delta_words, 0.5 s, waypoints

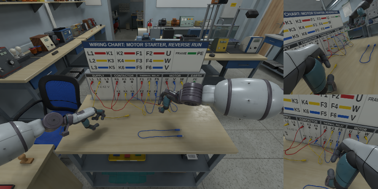R 106 501 520, -42 91 3, 8 0 100, 13, tips 24 35 133, 26 82 136, 9 54 92. L -256 601 486, 45 87 19, -52 43 -74, 13, tips 24 -35 133, 26 -82 136, 9 -55 93. Base. Head 0 38. Camera 1519, 0 62 79, 100 0 0

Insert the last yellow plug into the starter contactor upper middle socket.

R right 2 tipaway 0 open 1i500500500m500500500 L right 103 down 54 away 30 tipnear 12 ccw 25 tipleft 3 close 1t500500500m500500499 B500499500
